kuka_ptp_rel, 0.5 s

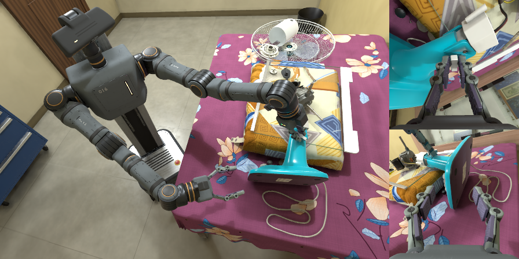R joints 67 -20 27 67 -58 119, 714 204 143, 27 95 -18, 91 -31 -28, 70. L joints 84 19 31 -12 -93 -11, 711 489 170, 28 34 -90, -22 93 29, 16. Torso joints 563. Camera 911 27 828, -55 21 -81, 52 85 -13

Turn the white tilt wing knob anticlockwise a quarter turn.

R: PTP_REL {A1 -0.06, A2 0.00, A3 0.12, A4 -0.03, A5 -0.04, A6 0.05}
L: PTP_REL {A1 -0.13, A2 -0.09, A3 0.20, A4 -0.01, A5 -0.17, A6 45.20}
L: GRIP(9.9)
